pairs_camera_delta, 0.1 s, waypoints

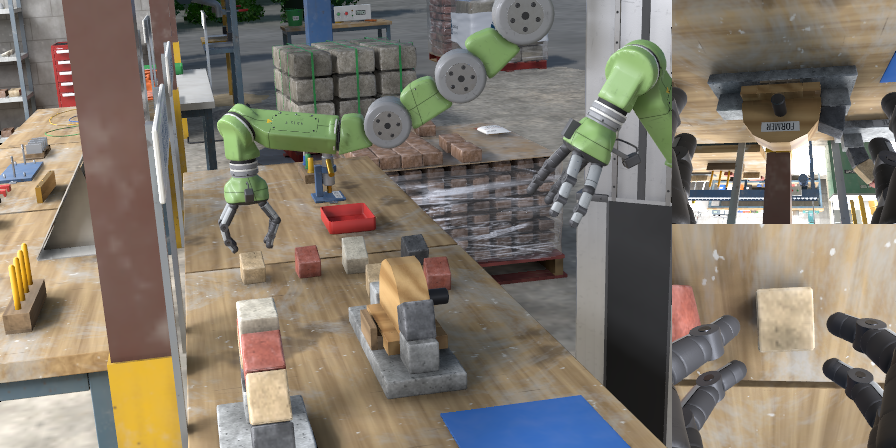R -183 39 1994, 6 96 27, -98 11 -18, 58, tips 18 -37 146, 18 37 146, -18 37 146, -18 -37 146. L 360 -35 1539, -48 85 22, 4 27 -96, 126, tips 19 74 147, 18 -74 147, -18 -75 147, -18 74 147. Base. Camera 652, -6 -96 -27

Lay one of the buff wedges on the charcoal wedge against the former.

R: position x=+1 y=+28 z=+4 grip=-1 thumb thumb_x=+0 thumb_y=+0 thumb_z=+0 index index_x=+0 index_y=+0 index_z=+0 middle middle_x=+0 middle_y=+0 middle_z=+0 ring ring_x=+0 ring_y=+0 ring_z=+0 | L: position x=+1 y=+0 z=+0 rotation rx=-0.2 ry=+0.2 rz=-0.3 thumb thumb_x=+0 thumb_y=+1 thumb_z=+0 index index_x=+0 index_y=+0 index_z=+0 middle middle_x=+0 middle_y=+0 middle_z=+0 ring ring_x=+0 ring_y=+0 ring_z=+0 | base forward=+1 left=+0 turn_left=+0.0
